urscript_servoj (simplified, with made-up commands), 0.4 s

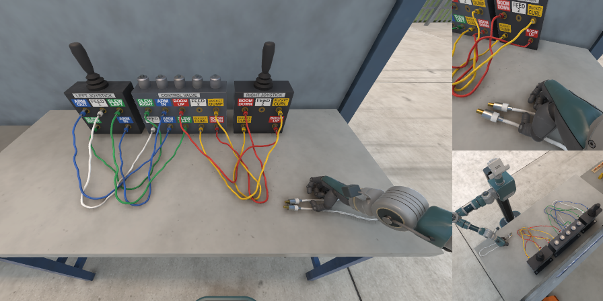R joints 97 98 -124 126 -113 25 -130, 403 -269 -1, 1 47 -88, 100 -7 -2, 12, tips 17 28 107, 17 67 107, 7 44 74, -10 40 66, -21 39 60. Torso joints 659. Base. Head 0 47. Camera 131 -5 521, 68 0 -73, 0 -100 0
servoj([1.6936, 1.7077, -2.1572, 2.2041, -1.9701, 0.4442, -2.2692])
rq_move(223)
set_thumb([0.017, 0.028, 0.107])
set_index([0.017, 0.067, 0.107])
set_middle([0.007, 0.044, 0.074])
set_ring([-0.010, 0.040, 0.066])
set_little([-0.021, 0.039, 0.060])
set_torso([0.659])
set_base([0.000, 0.000, 0.0000])
set_head([0.0002, 0.8210])

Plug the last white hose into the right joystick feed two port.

servoj([1.6704, 1.6231, -2.1444, 2.2093, -2.1232, 0.4471, -2.0617])
set_thumb([0.017, 0.028, 0.106])
set_little([-0.022, 0.039, 0.059])
set_base([0.000, 0.000, 0.0001])
